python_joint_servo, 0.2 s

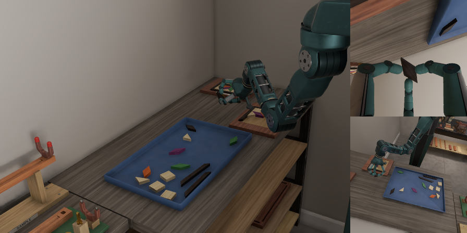R joints 41 29 94 -2 -90 -72, 574 -318 109, 83 6 -55, 39 66 65, 30, tips 0 -23 136, 21 12 136, -20 11 136. Torso joints 664. Base. Camera -191 1090 791, 53 -73 -43, -82 -57 -5
arm.servo_j([0.714, 0.510, 1.643, -0.032, -1.579, -1.257])
arm.gripper.move(0.030)
arm.move_thumb(0.000, -0.023, 0.136)
arm.move_index(0.021, 0.012, 0.136)
arm.move_middle(-0.020, 0.011, 0.136)
torso.move(0.664)
base.move(0.000, 0.000, 0.000)

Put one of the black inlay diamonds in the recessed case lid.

arm.servo_j([0.759, 0.534, 1.592, -0.123, -1.535, -1.649])
arm.gripper.move(0.028)
arm.move_index(0.020, 0.010, 0.135)
arm.move_middle(-0.019, 0.010, 0.135)
